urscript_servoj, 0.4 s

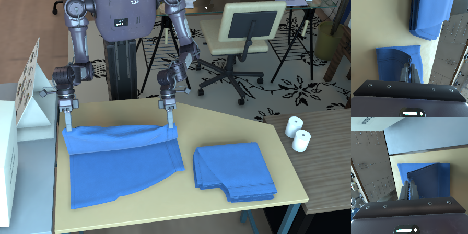R joints 17 2 15 112 12 -93 -108, 584 -370 198, 58 -9 -81, -80 14 -58, 4. L joints 22 15 -31 100 -27 -72 142, 605 49 113, 63 -10 -77, 76 -13 64, 5. Torso joints 744. Base. Camera 1766 -392 1363, -67 27 -69, 33 94 5
servoj([0.3051, 0.0335, 0.2581, 1.9506, 0.2147, -1.6242, -1.8804]) # right
rq_move(247) # right
servoj([0.3842, 0.2575, -0.5331, 1.7501, -0.4634, -1.2561, 2.4783]) # left
rq_move(242) # left
set_torso([0.744])
set_base([0.000, 0.000, 0.0000])

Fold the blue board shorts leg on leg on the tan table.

servoj([0.2285, 0.0155, 0.2729, 2.0525, 0.2148, -1.6521, -1.8909]) # right
rq_move(255) # right
servoj([0.3114, 0.2938, -0.5405, 1.8537, -0.4514, -1.2857, 2.4915]) # left
rq_move(239) # left
set_base([0.032, -0.004, 0.0010])
